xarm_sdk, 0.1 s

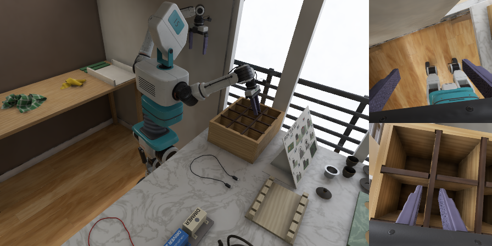R 501 -427 152, 8 -42 -91, -98 -18 -1, 34. L 429 96 434, 0 0 -100, 0 -100 0, 128. Base. Camera -735 -1066 982, 55 60 -59, 75 -66 4
right.set_servo_cartesian([501.2, -427.0, 152.2, -179.5, -25.1, -80.1])
right.set_gripper_position(225)
left.set_servo_cartesian([428.8, 96.1, 434.3, 179.9, 0.0, 0.0])
left.set_gripper_position(850)
base.move(0.0, 0.0, 0.0)

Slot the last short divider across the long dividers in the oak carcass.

right.set_servo_cartesian([501.3, -427.0, 201.2, -179.7, -25.1, -80.2])
left.set_servo_cartesian([428.9, 96.2, 434.3, 179.9, -0.1, 0.0])
